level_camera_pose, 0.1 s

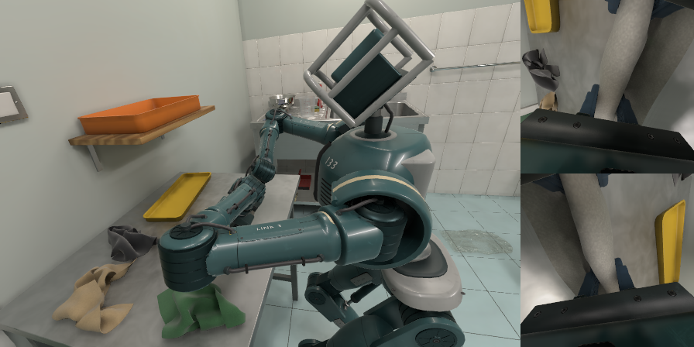R -143 478 718, -58 80 16, -77 -60 23, 28. L -176 477 606, -58 80 16, 77 60 -22, 30. Base. Camera 1330, -4 42 91, 99 10 0
R464619429442580516423440523028 L456619402442580516577560478030 B500500500

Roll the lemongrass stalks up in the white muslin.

R464619429436574518429433521027 L456619402436574518571567480028
